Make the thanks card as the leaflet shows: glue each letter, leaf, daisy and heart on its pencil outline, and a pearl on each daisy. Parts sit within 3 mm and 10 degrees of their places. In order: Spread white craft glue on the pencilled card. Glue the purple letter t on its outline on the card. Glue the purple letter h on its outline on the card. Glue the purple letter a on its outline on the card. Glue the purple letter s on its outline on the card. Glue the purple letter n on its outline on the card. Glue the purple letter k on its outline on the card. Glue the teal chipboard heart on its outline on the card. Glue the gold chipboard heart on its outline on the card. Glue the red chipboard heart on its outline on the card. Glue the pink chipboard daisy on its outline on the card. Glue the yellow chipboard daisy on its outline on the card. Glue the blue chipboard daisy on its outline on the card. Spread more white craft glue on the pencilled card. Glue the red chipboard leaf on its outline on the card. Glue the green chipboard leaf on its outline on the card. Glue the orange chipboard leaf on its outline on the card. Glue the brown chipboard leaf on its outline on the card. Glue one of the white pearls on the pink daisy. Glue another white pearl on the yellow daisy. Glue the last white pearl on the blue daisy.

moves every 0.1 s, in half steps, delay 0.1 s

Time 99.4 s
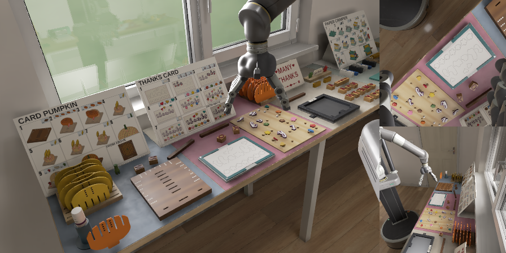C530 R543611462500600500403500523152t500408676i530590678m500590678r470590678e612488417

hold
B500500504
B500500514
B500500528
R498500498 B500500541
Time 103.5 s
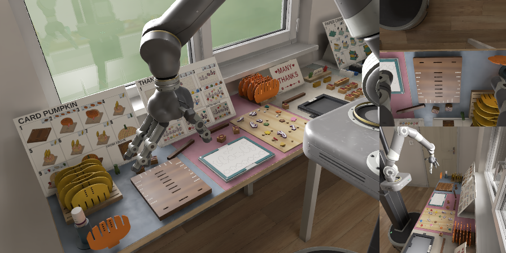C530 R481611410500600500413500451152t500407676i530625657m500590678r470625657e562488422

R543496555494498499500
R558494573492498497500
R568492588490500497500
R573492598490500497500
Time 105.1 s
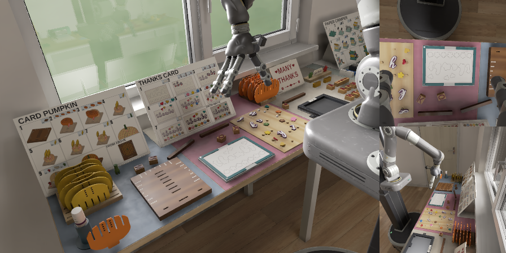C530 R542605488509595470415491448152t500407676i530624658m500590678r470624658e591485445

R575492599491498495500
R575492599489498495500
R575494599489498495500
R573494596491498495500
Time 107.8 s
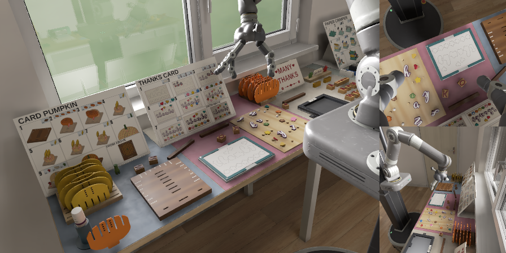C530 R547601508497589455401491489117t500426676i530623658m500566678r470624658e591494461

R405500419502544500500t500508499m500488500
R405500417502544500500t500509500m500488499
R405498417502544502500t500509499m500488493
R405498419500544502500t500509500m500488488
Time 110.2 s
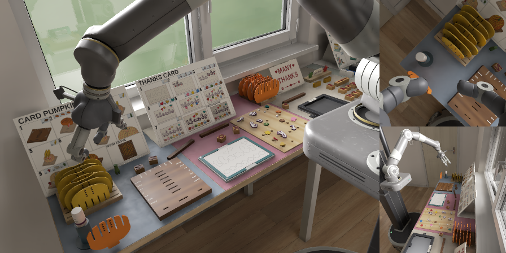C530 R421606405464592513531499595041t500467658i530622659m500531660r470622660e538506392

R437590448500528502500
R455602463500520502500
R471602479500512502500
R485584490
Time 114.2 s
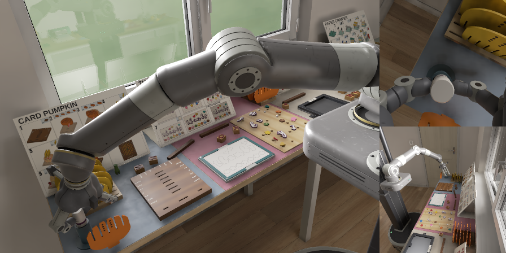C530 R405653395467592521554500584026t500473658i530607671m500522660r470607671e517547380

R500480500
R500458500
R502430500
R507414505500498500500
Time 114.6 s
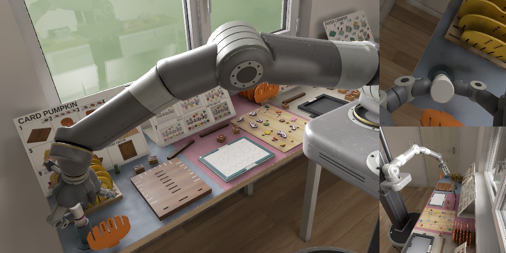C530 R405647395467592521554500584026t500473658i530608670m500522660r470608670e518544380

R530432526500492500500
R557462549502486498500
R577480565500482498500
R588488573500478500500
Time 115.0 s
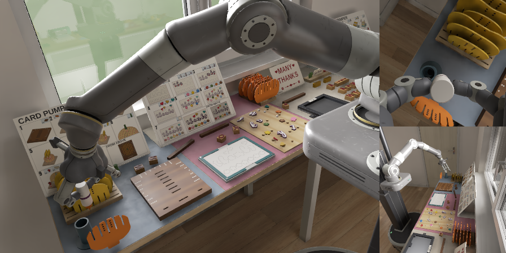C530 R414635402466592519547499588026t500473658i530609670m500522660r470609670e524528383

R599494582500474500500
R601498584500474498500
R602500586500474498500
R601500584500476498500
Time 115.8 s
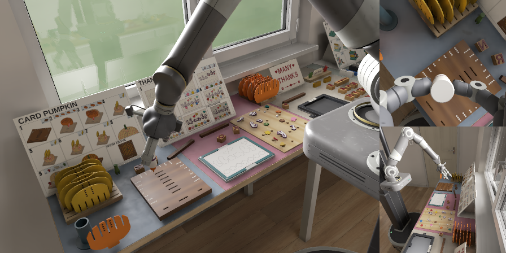C530 R457634437461592505510499599025t500473658i530609670m500522660r470609670e547497416

R588500575500478498500e556480577
R588500575500478498500e556484572
R586500574498478498500e555488564
R588500575498476500500e551492554
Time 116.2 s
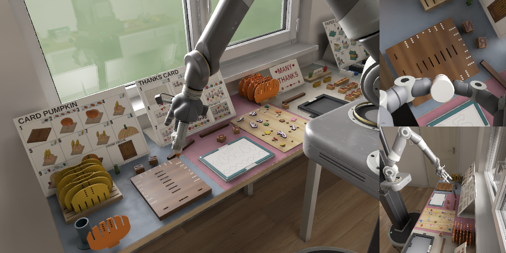C530 R477633453461592499494499600025t500473658i530609670m500522660r470609670e560492433

R591500579498474500500e548494542
R595500581498474498500e548496542
R598502584500474498500e551500548
R599506584500474500500e549506552
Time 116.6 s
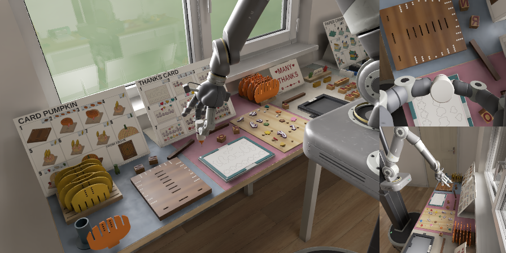C530 R494633468462592492477499597025t500473658i530609670m500522660r470609670e571491443

R597516582500474500500e543514555
R588532575500478498500e532524560
R568554560500482498500
R546564541500488498500
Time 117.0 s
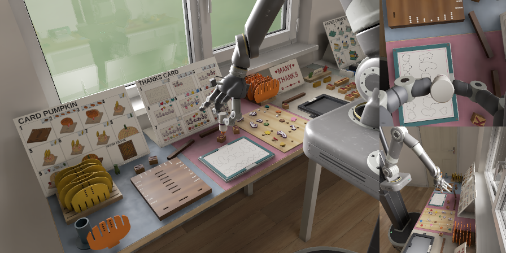C530 R517639487464592484458499591025t500473658i530609670m500522660r470609670e581493456

R522560517
R506542503
R502518500502500500500
hold
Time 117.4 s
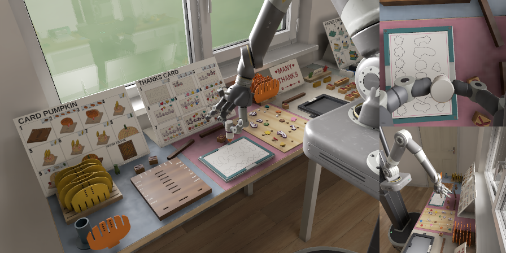C530 R522650491465592482454500589025t500473658i530609670m500522660r470609670e582501467

R500498500
hold
hold
R498506500
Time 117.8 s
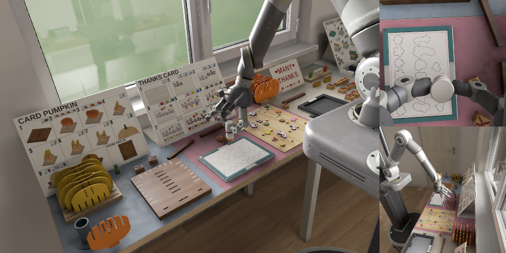C530 R522650491465592483454499589025t500473658i530609670m500522660r470609670e582502467

R498514500498500500500
R498518500
R500518500
R500510500
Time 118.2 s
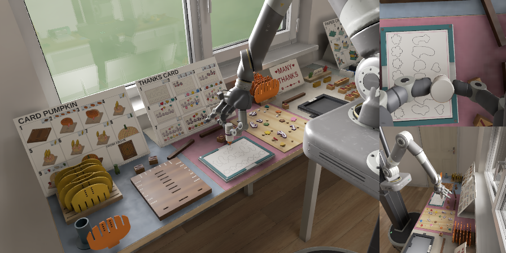C530 R522653491465592482454500589025t500473658i530609670m500522660r470609670e582504469

R498500498
R493488491
R488480481
R483484474
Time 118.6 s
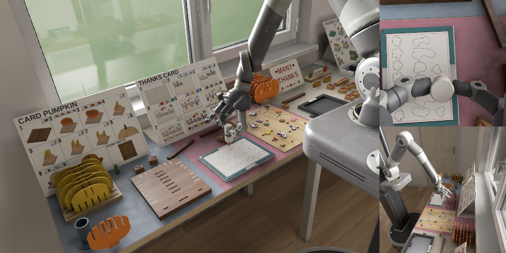C530 R520652490465592482454500589025t500473658i530609670m500522660r470609670e581504469

R481496474
R488512483
R497520494
R500514500
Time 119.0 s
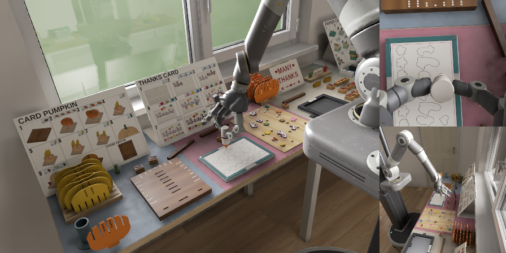C530 R517653485465592482454500589025t500473658i530609670m500522660r470609670e579503467

R502502500
R511488495
R525478491
R548484484
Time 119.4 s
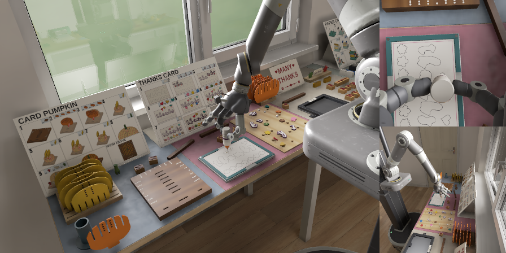C530 R519652485465592482454500589025t500473658i530609670m500522660r470609670e580503468

R563496476
R544512484
R516520496
R500516500
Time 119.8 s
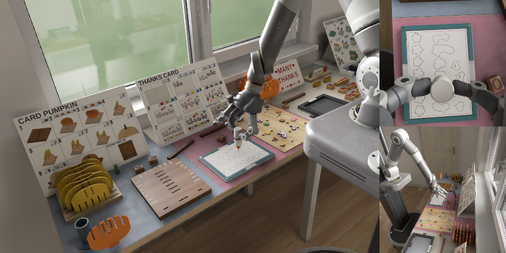C530 R529653481465592482454500589025t500473658i530609670m500522660r470609670e587500467

R498504498
R491488493
R478478487
R463484479
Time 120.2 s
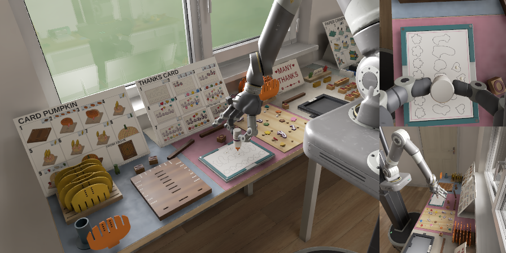C530 R528653480465592482454500589025t500473658i530609670m500522660r470609670e587500468

R458496475
R472512485
R491520495
R500514498500500500500
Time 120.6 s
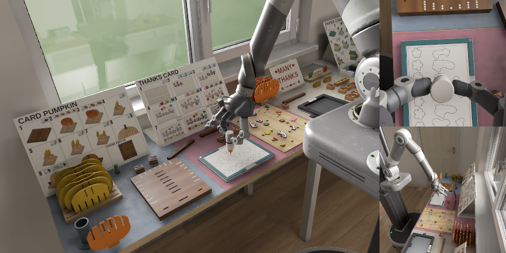C530 R520653476465592482454500589025t500473658i530609670m500522660r470609670e582500465

R498502500
R489488495
R478478489
R467484482t500504498m500496500
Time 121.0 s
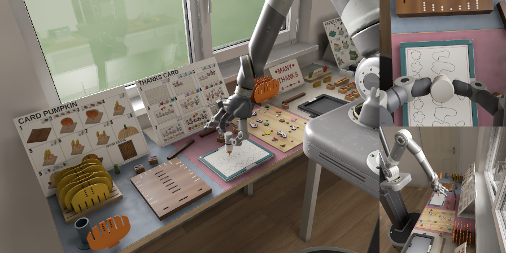C530 R519652475465592482454500589025t500473658i530609670m500522660r470609670e581501466

R461496479
R474512487
R492520497
R502514500
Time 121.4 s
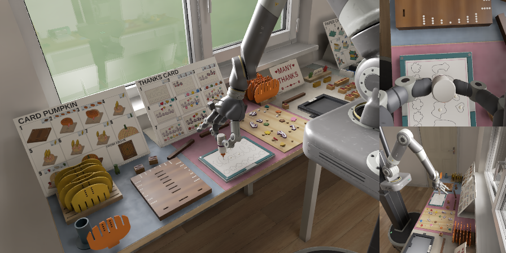C530 R512653472466592482454500589025t500474657i530609670m500523661r470609670e577501463

R500502500
R491488493t500502499m500495497
R480480486
R473484481
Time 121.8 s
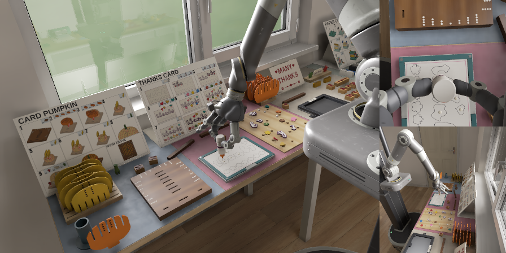C530 R511652471465592482454500589025t500474657i530609670m500523661r470609670e576501464

R473496481
R482512488
R496520497
R500514502
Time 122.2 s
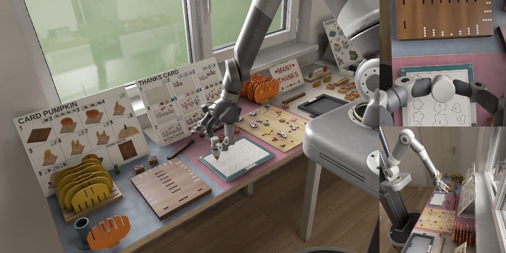C530 R507653468466592482454500589025t500474657i530609670m500522660r470609670e573501461

R502502500
R509488493
R524478485
R558484468
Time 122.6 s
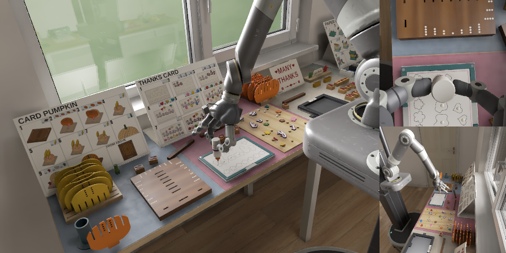C530 R508652467465592482454500589025t500474657i530609670m500522660r470609670e573501462

R581496455
R558510466
R521520487
R500518498
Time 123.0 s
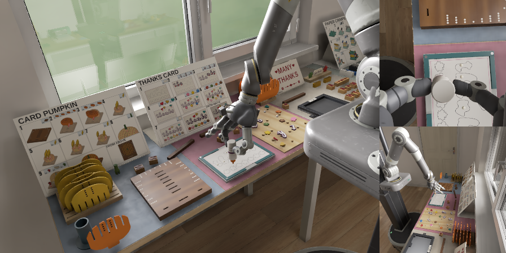C530 R521652460465592483454499589025t500474657i530609670m500522660r470609670e584498463

R500504502
R513484508
R520472514
R513478510
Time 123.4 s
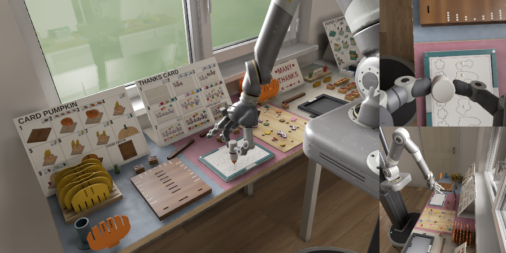C530 R522652461465592482454500589025t500474657i530609670m500522660r470609670e585499464

hold
hold
hold
hold
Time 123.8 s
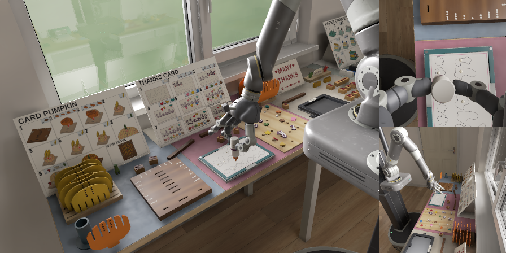C530 R523650462465592482454500589025t500474657i530609670m500522660r470609670e586496462

hold
R528508517e513502506
R552514532e529508519
R548518530
R529518519
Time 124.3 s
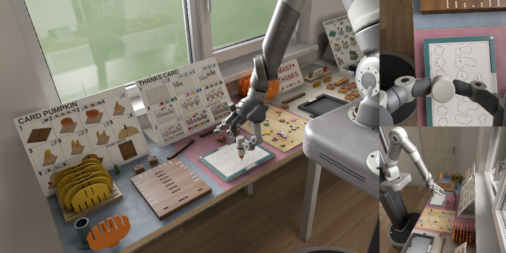C530 R530652466465592482454500589025t500474657i530609670m500522660r470609670e589497464

R511512507
R506502503
R511488507
R522478515
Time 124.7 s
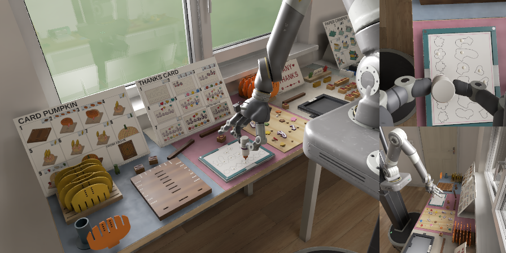C530 R533654468465592482454500589025t500474657i530609670m500522660r470609670e592499467

R550484532
R570496545m500494497
R550512532
R515520510
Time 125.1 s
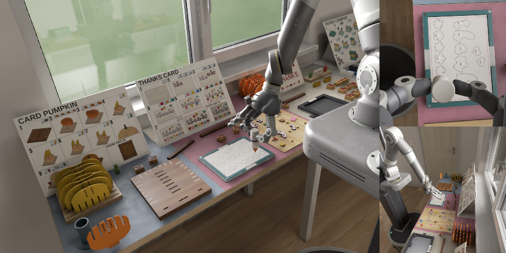C530 R545651476465592482454500589025t500474657i530609670m500522660r470609670e598496465

R498516500
R498502502
R500488512
R497480527
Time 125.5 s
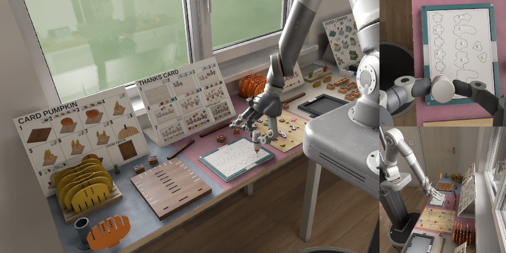C530 R545654476465592482454500589025t500473657i530609670m500522660r470609670e599498468

R493484553
R491496572
R494512551
R498520516
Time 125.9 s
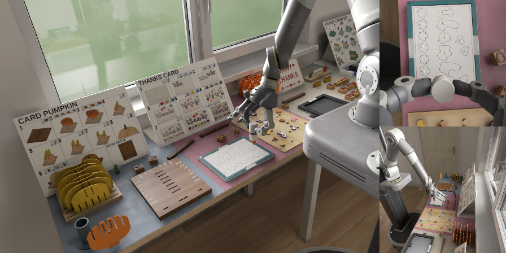C530 R544652488465592482454500589025t500473657i530609670m500522660r470609670e597498468

R500514500
R500502498
R489488495
R477480493
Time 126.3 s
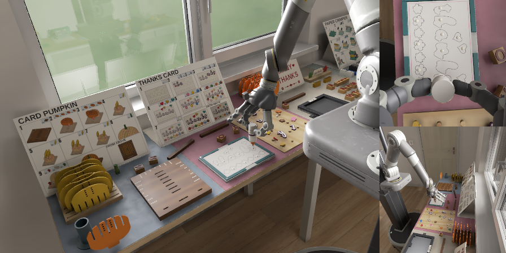C530 R543654489465592482454500589025t500473657i530609670m500522660r470609670e596501470

R466486488
R462496489
R475510493
R490520497
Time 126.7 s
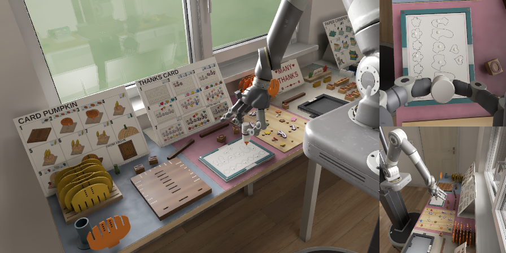C530 R536652487466592482454500589025t500473657i530609670m500522660r470609670e592499468

R500514500
R502502504
R502488512
R503478526
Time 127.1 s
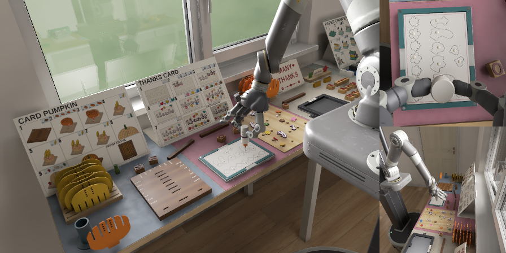C530 R536654487465592482454500589025t500473657i530609670m500522660r470609670e592501470

R507484554
R509498569
R506512550
R502520518
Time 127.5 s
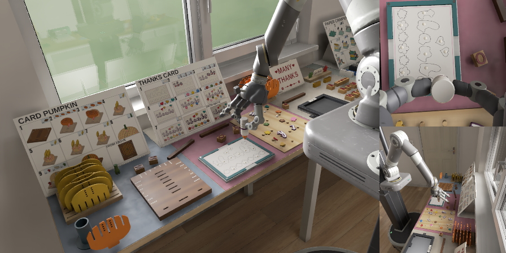C530 R537651497465592482454500589025t500473657i530609670m500522660r470609670e592502471

R500514498
R500502498
R500484500
R500472500
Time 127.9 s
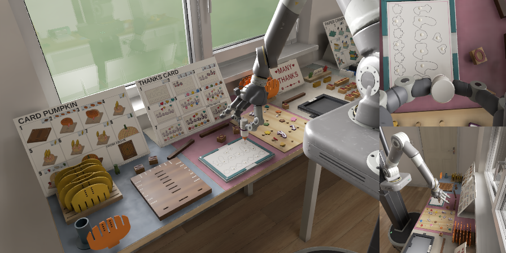C530 R537654499465592482454500589025t500473657i530609670m500522660r470609670e591504473

R500480500
R500494500
hold
hold
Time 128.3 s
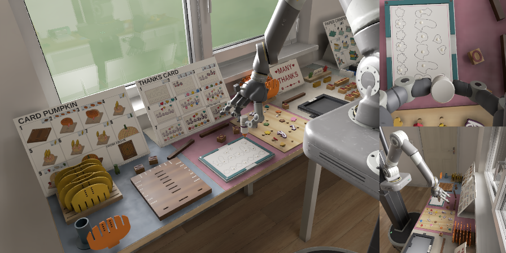C530 R537650499465592482454500589025t500473657i530609670m500522660r470609670e592502470

R498480496500502500500
R493460493
R475446477500506500500
R452446460500512500500
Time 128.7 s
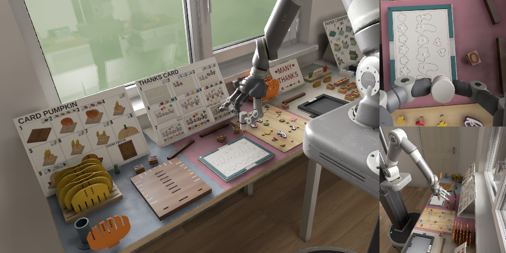C530 R537646499465592482455500589025t500473657i530609670m500522660r470609670e592499467

R426460439500516500500
R409476423500520500500
R403490420500522500500
R401496418500522500500
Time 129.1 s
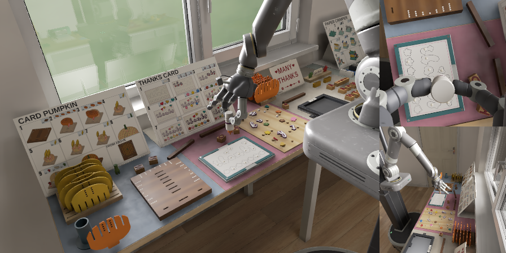C530 R519637484463592488468500595025t500473657i530609670m500522660r470609670e586492455

R401500418500522500500
R401498418500522500500
R405498419500522500500
R407498421500522502500e446506455
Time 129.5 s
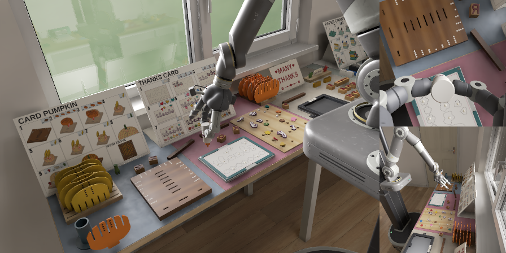C530 R497637466462592494485501599025t500473657i530609670m500522660r470609670e573491445

R412500425500520502500e450508458
R417500432500520502500e449510448
R419498434502520502500e448510438
R423498435502518500500t500502500m500494497e447512432
